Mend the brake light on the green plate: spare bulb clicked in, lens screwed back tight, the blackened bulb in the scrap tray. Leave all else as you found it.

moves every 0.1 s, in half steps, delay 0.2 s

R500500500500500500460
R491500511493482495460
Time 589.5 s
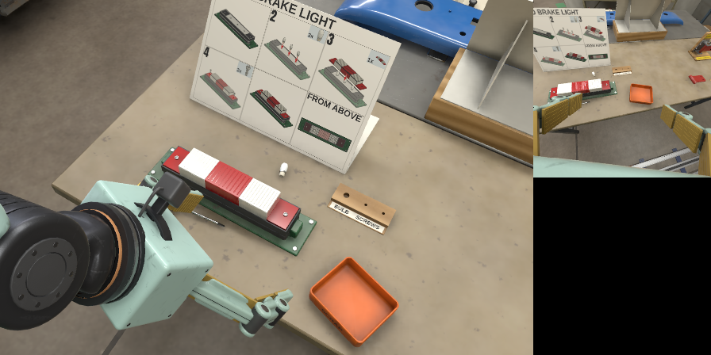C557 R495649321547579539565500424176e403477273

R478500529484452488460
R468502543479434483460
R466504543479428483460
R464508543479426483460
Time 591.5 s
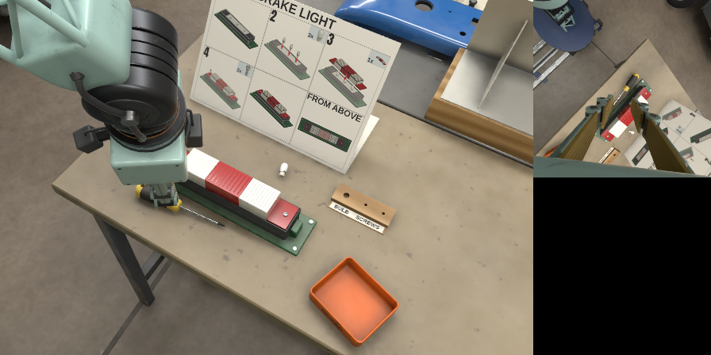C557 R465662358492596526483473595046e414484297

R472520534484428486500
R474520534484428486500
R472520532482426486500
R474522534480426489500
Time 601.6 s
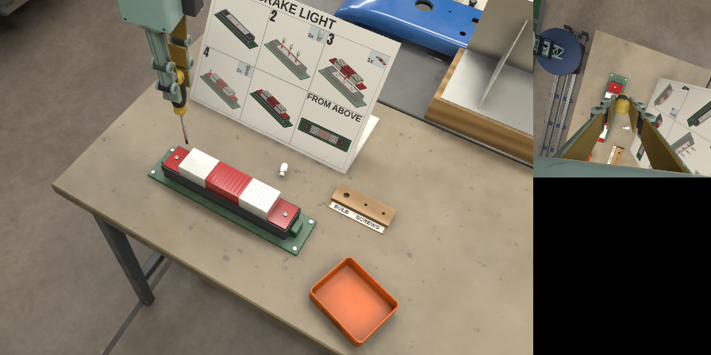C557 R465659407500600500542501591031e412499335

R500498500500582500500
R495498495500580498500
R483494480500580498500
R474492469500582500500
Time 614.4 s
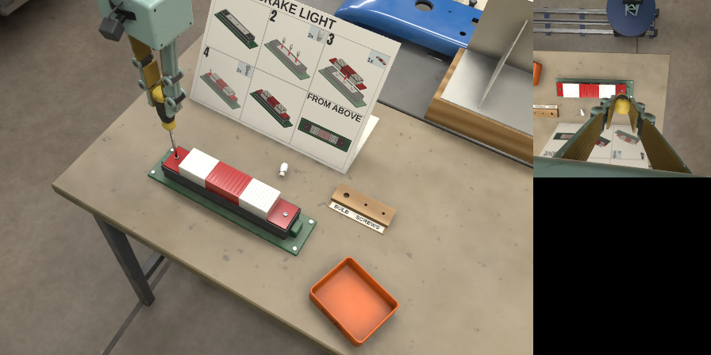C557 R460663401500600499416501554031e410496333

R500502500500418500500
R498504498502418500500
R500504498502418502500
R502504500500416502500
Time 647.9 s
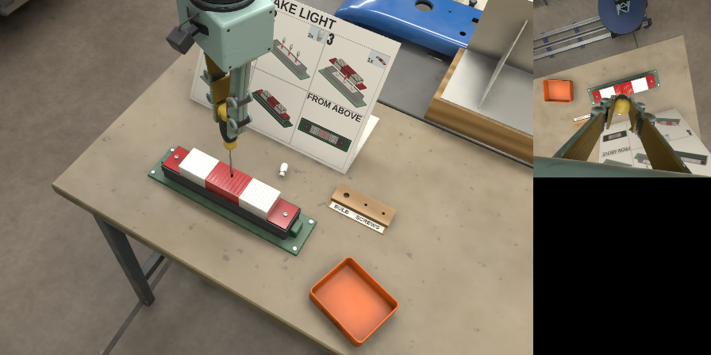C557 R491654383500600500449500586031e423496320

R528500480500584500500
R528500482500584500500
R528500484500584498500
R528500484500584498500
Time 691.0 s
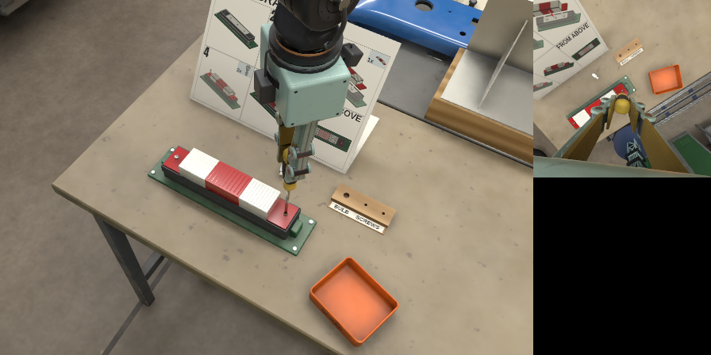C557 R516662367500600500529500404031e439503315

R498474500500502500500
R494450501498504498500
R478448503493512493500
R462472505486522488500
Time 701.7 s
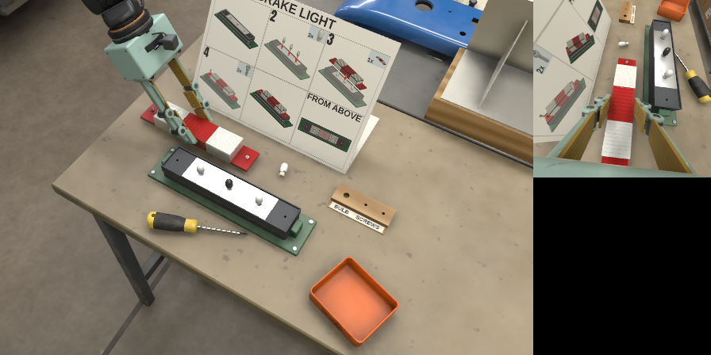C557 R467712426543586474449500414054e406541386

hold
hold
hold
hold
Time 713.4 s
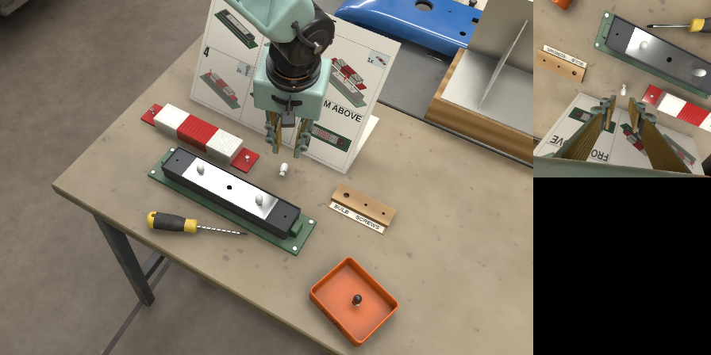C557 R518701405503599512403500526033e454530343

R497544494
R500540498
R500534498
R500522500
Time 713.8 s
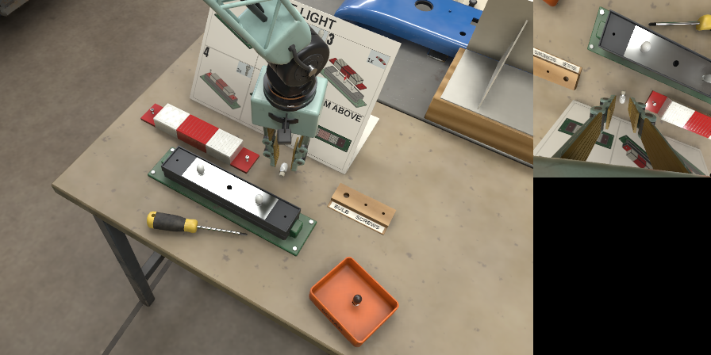C557 R517710403503599512404500527033e457534344

R500510500
hold
R500500500500500500479
hold
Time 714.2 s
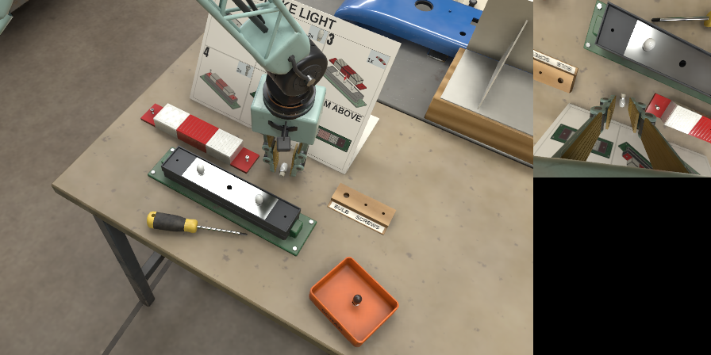C557 R517714403503599512404500527033e459538346

hold
hold
hold
hold
R500500500500500500495
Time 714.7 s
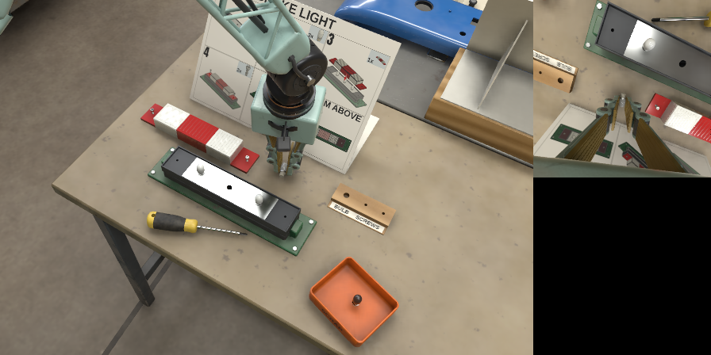C557 R517714403503599512404500527015e459538346

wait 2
R500468498500502500500
R499436494500508500500
R494418483500524502500
R492426473500542502500
R488434459499558504500
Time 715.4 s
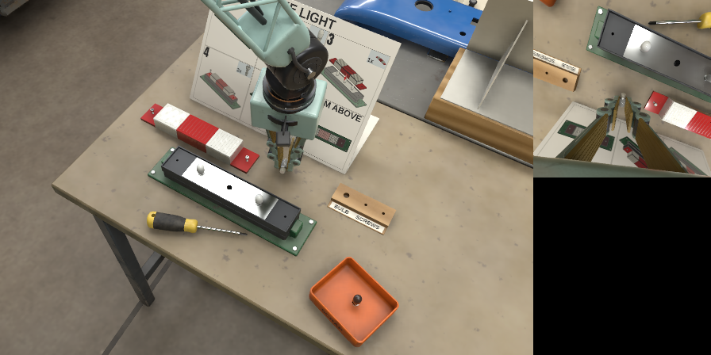C557 R517708402504599512404500529015e456533343

R485442452499568506500
R485460450499572506500
R485470450499574506500
R485480450497574506500
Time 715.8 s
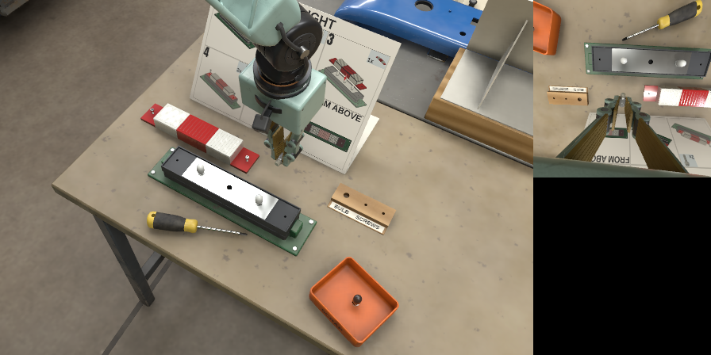C557 R515693394507599512423498564015e449521335

R485486450497574506500
R487492449497574506500
R485494448499574504500
R485500448499574504500
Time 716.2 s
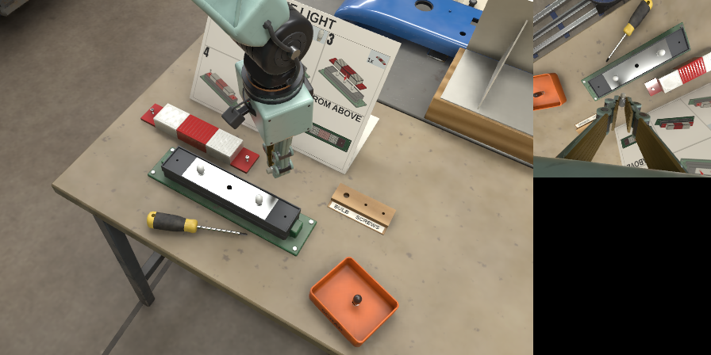C557 R512688384508599508468495595015e445514330

R485502450497574505500
R487506449497574505500
R485512450497574505500
R485516450496574503500
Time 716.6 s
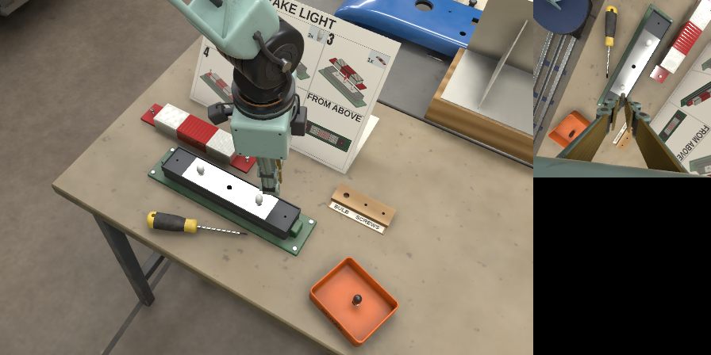C557 R509688372509600504523494597015e443511325

R485520450496574501500
R485528448494576501500
R485536450494574501500
R485550450492574501500
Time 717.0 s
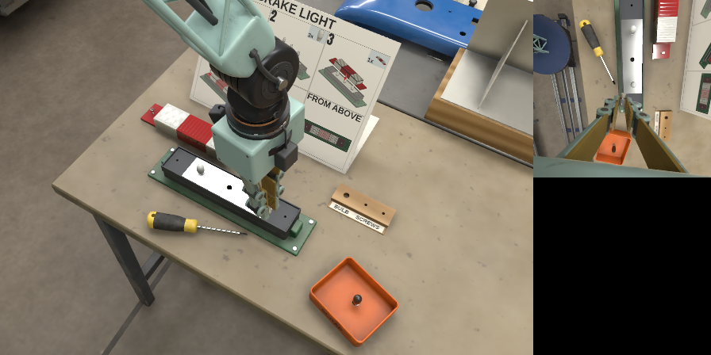C557 R506691362507600498571496571015e444510323

R485560452492570501500
R489566461492558501500
R492564471494542501500
R494554485496522501500
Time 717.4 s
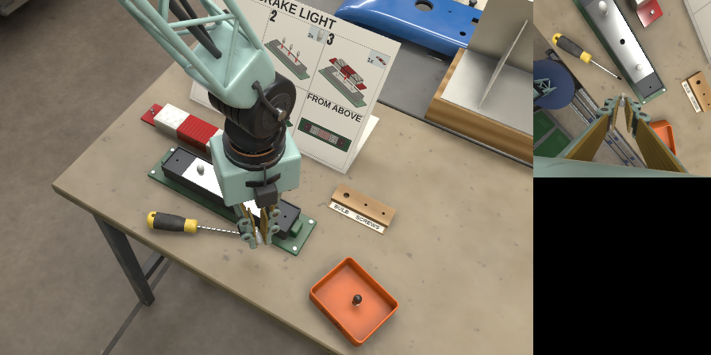C557 R502701351503600491597499524015e450515324

R497544494498508500500
R498526500
R500512500500500498515
hold
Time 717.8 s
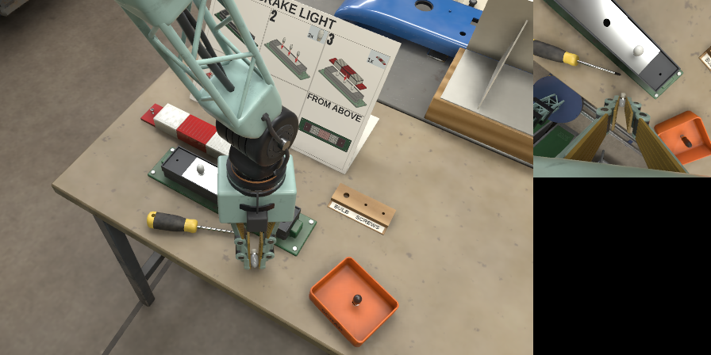C557 R501713347500599488600500504015e458523328

hold
hold
hold
hold
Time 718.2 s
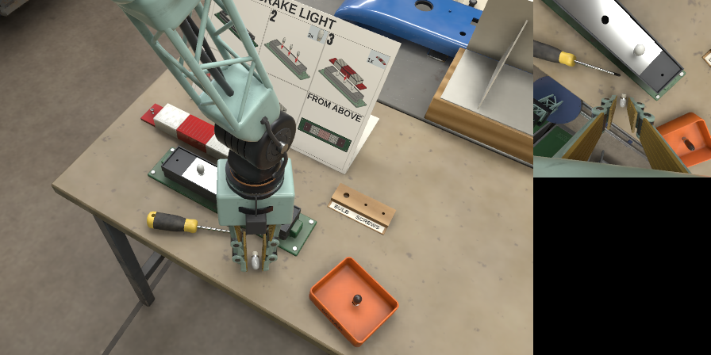C557 R501714347501599488600500504030e458524328

hold
hold
R500474500500496500500
R500452500500490500500
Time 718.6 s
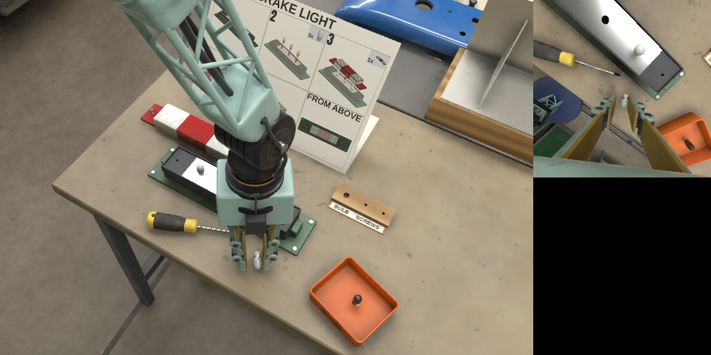C557 R501714347501599488600500504030e458524328

R500450500498472498500
R502470500496452499500
R502486498494434497500
R501492496494426497500
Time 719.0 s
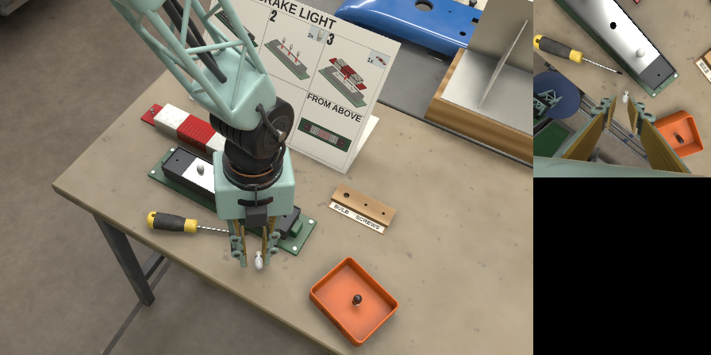C557 R501707347503599488599499514030e454519326

R500498498492424497500
R502498498492424497500
R500496498492424497500
R501496496492422499500
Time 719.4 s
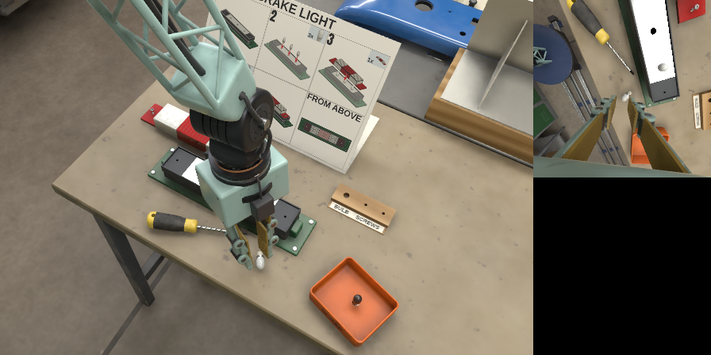C557 R502705346511599487579499561030e450516327

R499496496492420499500
R501496496492420499500
R500496498496432499500
R500498500504450499500
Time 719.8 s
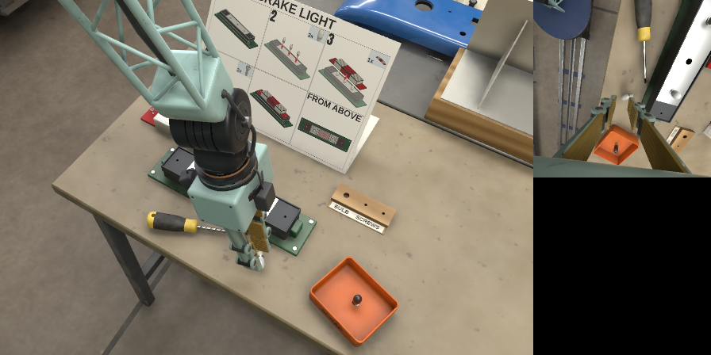C557 R502704345519598490532503595030e447513326

R499498496526478500500
R501498496549504503500
R499496494553502505500
R497498496538482499500
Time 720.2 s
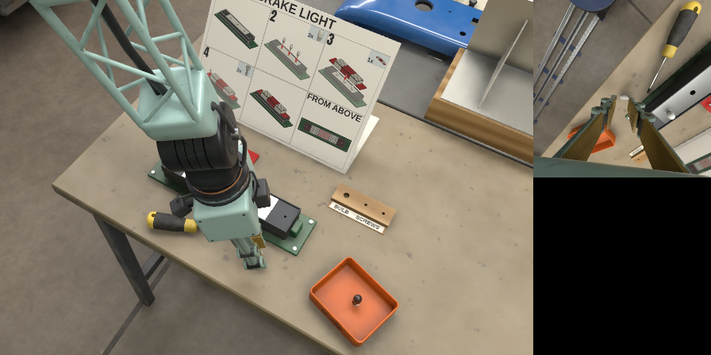C557 R502704345522598502495499600030e448511320

R497500496521456493500
R499498496510434486500
R499500494504424483500
R499500496503424481500
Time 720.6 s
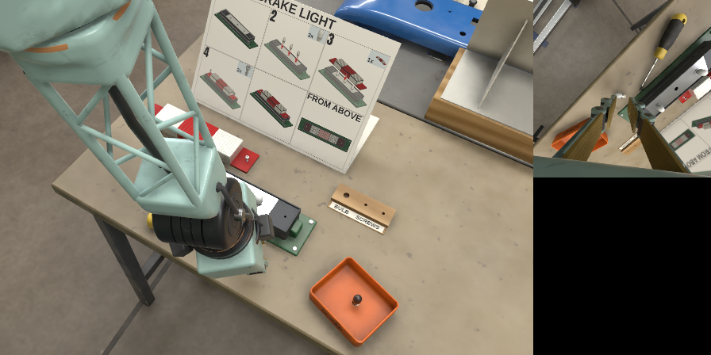C557 R502703345520593530481473595030e455510305

R501498496503426479500
R501498496503426479500
R499500496503428479500
R499500496505428479500
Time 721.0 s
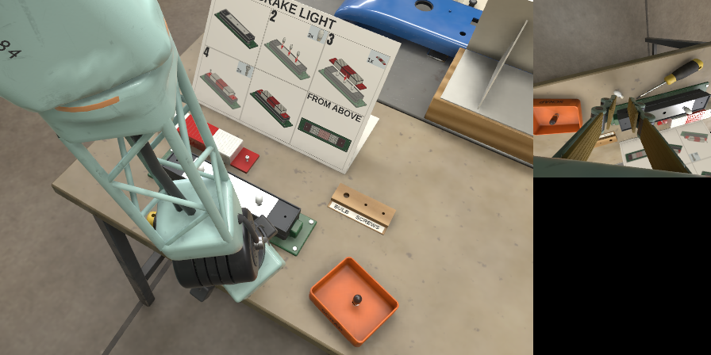C557 R502702344513590541430479569030e460512298

R499500496505432479500
R500500498505442481500
R502500500504454485500
R502500498503468490500
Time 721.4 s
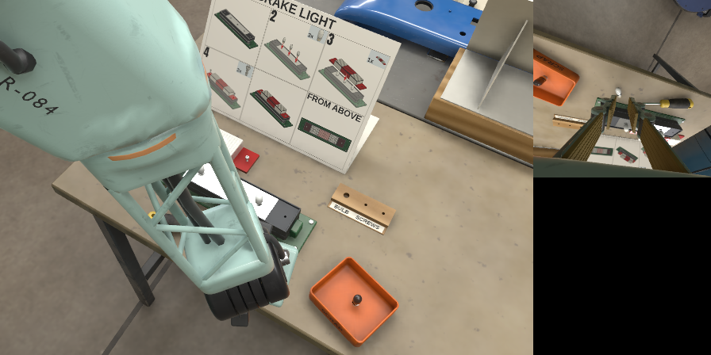C557 R501702343503588548403492522030e465515293

R500498500503482495500
R500500500502494498500
hold
hold
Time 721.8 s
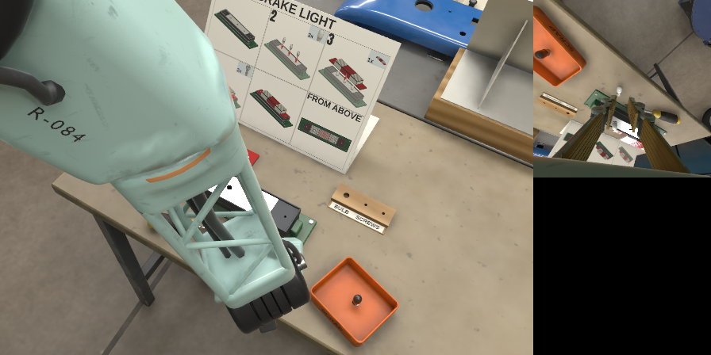C557 R501702343498587550400500496030e467516291

hold
hold
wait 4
R502506498512500500500
R503514495527500502500
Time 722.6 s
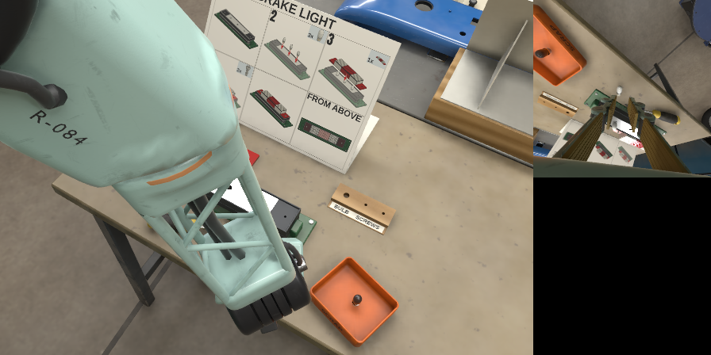C557 R501702343498587550400500496030e467516291

R509518491535500501500
R507518493536502501500
R507518493536502501500
R507520493536502501500
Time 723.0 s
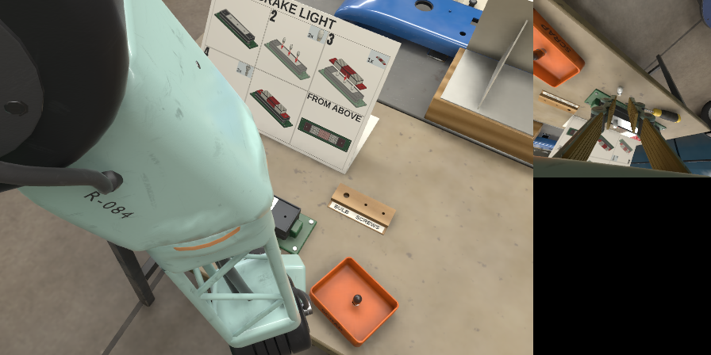C557 R502704342498579561400500496030e476523284

R507520495536502501500
R506520497534502499500
R506522499528500500500
R502522502518500500500
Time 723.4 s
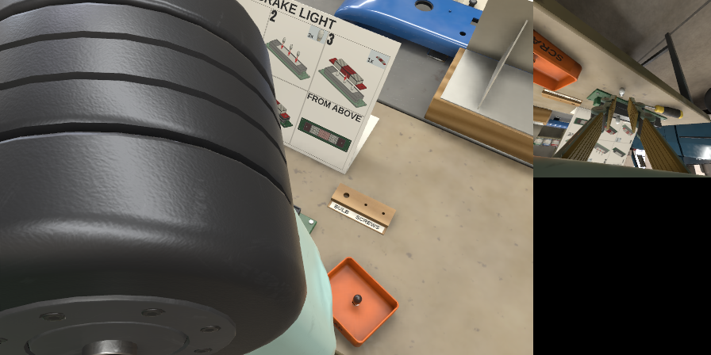C557 R504708341498562578400500497030e490539273

R501522506510502501500
R499520508
R501514506
R501508504
